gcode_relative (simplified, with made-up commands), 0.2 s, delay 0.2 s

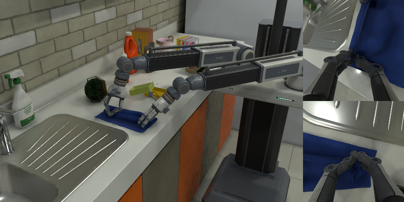R 691 -594 33, 28 -18 -94, 22 -94 25, 0, tips 0 0 143, 12 0 146, -12 12 147. L 694 -420 27, 56 -51 -66, -81 -16 -56, 0, tips 0 4 146, 12 -6 147, -12 -5 147. Camera 1762 197 766, -79 -42 -45, -47 88 0

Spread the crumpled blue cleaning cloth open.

T1 G91 G1 X0.0 Y0.0 Z0.0 A0.0 B0.0 C0.0 S11.1
T1 M100 (thumb) 0.0 -23.2 5.5
T1 M100 (index) 0.0 20.7 3.6
T1 M100 (middle) 0.0 15.4 3.4
T2 M100 (thumb) 0.0 34.5 14.0
T2 M100 (index) 0.0 -29.5 9.5
T2 M100 (middle) 0.0 -30.1 9.3
